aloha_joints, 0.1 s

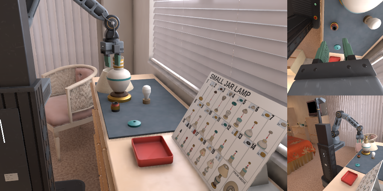R joints 84 18 112 0 50 71, 106 -409 239, 0 0 -100, 43 -90 0, 39. Torso joints 512. Base. Camera -1107 -350 498, 93 -16 -33, -17 -99 0
[1.458, 0.310, 1.956, -0.002, 0.873, 1.241, 0.42, 0.512, 0.000, 0.000, 0.000]

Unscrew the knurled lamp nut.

[1.416, 0.253, 1.884, 0.002, 1.011, 1.733, 0.42, 0.512, 0.000, 0.000, 0.000]
